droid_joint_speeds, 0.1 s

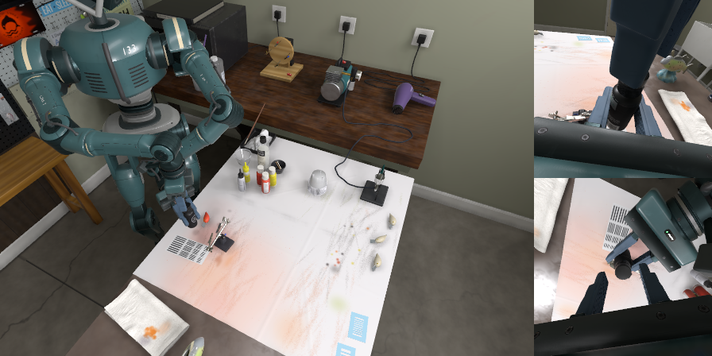R joints 79 -12 -79 52 -107 94 162, 502 107 998, 0 -1 -100, -98 18 0, 46. L joints 75 16 -124 100 7 -100 -49, 513 115 919, 89 32 -34, 34 -94 1, 30. Torso joints 473. Camera 1151 163 1723, -65 21 -73, 32 95 -2

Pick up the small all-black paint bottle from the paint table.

[0.00, 0.00, 0.00, 0.00, 0.00, 0.00, 0.00, 0.58, 0.00, 0.00, 0.00, 0.00, 0.00, 0.00, 0.00, 0.81, 0.000]
